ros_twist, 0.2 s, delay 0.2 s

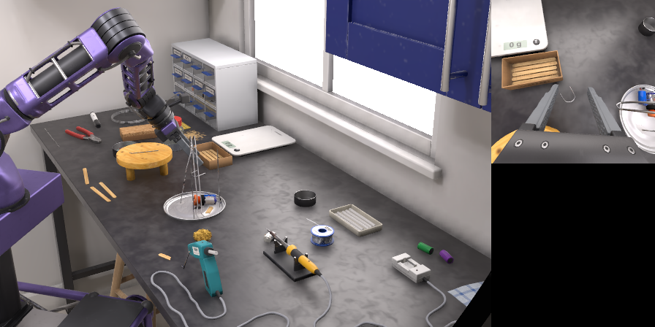R 312 493 57, 51 28 -82, 48 -88 0, 58. Camera 963 -1132 792, -27 88 -40, 96 29 -2

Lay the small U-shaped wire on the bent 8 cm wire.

twist: {linear: {x: 0.007, y: -0.010, z: -0.084}, angular: {x: 0.01, y: 0.00, z: -0.03}}
gripper: {position: 0.018}
